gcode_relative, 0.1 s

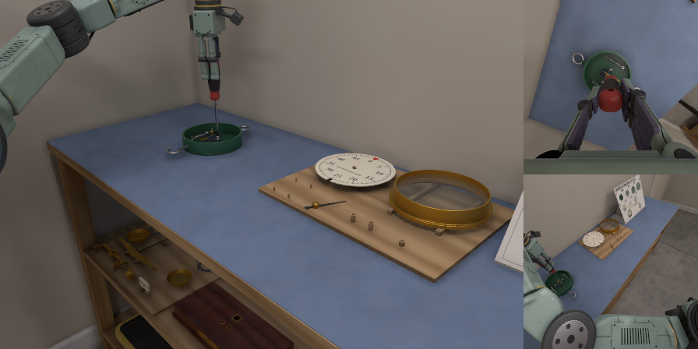R 817 192 210, 0 1 -100, -83 -56 -1, 31. Base. Camera 201 -767 444, 56 71 -42, 77 -63 -3

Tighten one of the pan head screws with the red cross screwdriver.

G91 G1 X-1.9 Y0.4 Z0.1 A-0.2 B-0.4 C11.7 S21.9
